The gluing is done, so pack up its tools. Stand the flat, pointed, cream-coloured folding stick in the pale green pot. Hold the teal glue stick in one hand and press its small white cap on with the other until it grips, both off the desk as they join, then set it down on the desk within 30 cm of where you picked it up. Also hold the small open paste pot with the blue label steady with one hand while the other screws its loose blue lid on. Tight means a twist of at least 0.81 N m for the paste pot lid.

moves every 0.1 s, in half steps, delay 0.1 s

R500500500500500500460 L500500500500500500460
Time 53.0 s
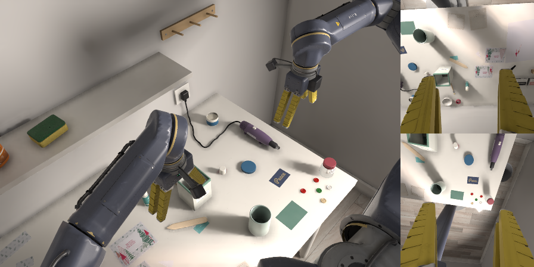C547 R560666421500600500570500572110e632615469 L475675358500600500430500428110e436627282

R490510496501496501460 L496514504500496500460
R474528489503490506460 L490536510500488500460
R453550480507484510500 L482562519500478500500
R434568474510478515460 L477586525500470500460
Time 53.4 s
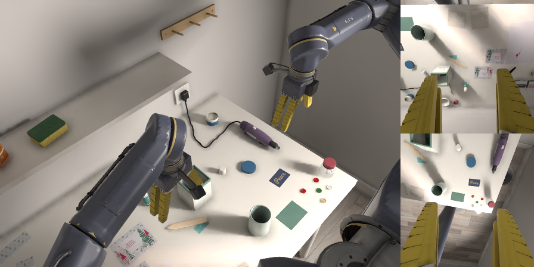C547 R557670419498600501566501575099e629616469 L473680359500600500435500424098e436629282

R423580468512472519460 L471602528500466500460
R417586466513470521460 L468608531501464501460
R415586464512470522470e429564485 L470606532501464501460
R415586464511470521500e436570484 L473600529501466501460
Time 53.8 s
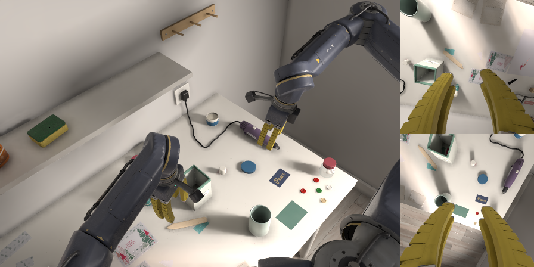C547 R540687413484598509550500587046e614625467 L467701366500600499456499410045e436640285

R415588464509470522500 L475586526501470501461
R414588463508470524500 L481570520501476501500
R417586463506468525500 L481568520501476501500
R417588463506468525500 L477582525501472501500
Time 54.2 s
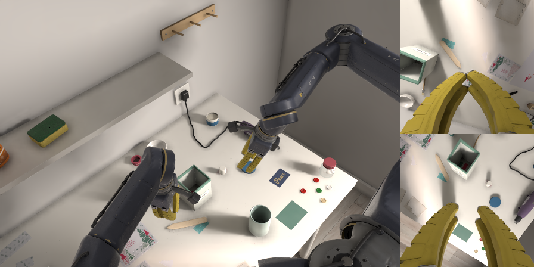C547 R522706405467594509530501595037e601639463 L463719371500600499475499403000e437650289

R415588464505470524500e471590473 L471598531501468501500
R415588464504470525500e478596471 L470608532503464500500
R415586464501470525500e483596468 L471608533503462500500
R415586464501470525500e488594464 L471602531501464501500
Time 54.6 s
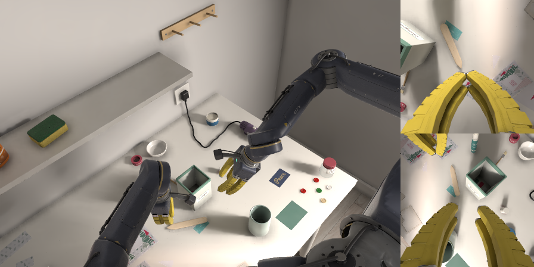C547 R504724397451587503508501600037e594657457 L457740377501600499499499400000e439662294

R420584466501470525500e490592461 L477584525501472501500
R424580467499472524500e492584459 L484562517501480501500
R437568474501476520500e493568463 L489536512501486501500
R453550480499482516500
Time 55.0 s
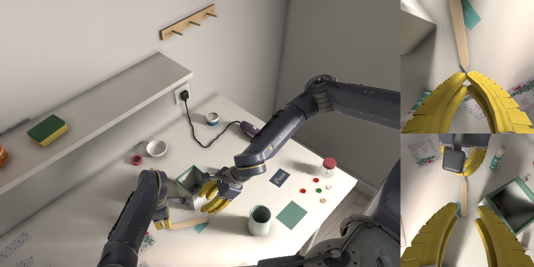C547 R487742390438578491487501599037e590675449 L452756382501600499518499402000e443673299

R471528490499490510500
hold
R497502500
hold
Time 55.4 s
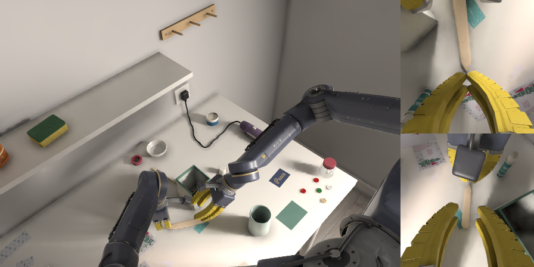C547 R482747388435575487480500598037e589682445 L452757382500600500520500402000e444674300

hold
R500512503 L500510500
R501530501 L503524500
R503542500 L503532500
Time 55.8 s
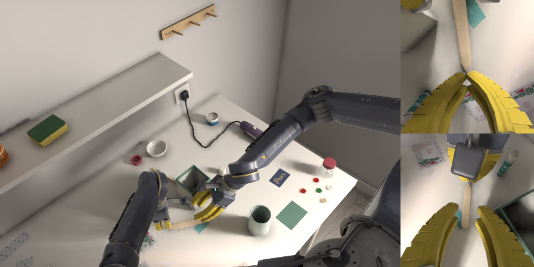C547 R483749388435575487480500598037e589683445 L452758382500600500520500402000e444674300

R501542501501498501500 L503530500
R501540501 L501526501
R501534501500500500500 L500522500
R501524499 L499514499
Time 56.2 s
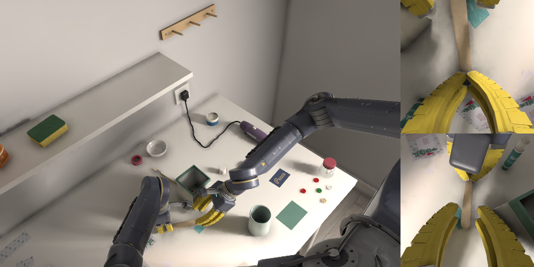C547 R483757388434574487479500598037e590688442 L453764382500600500520500402000e445677301

L500506500
hold
hold
hold
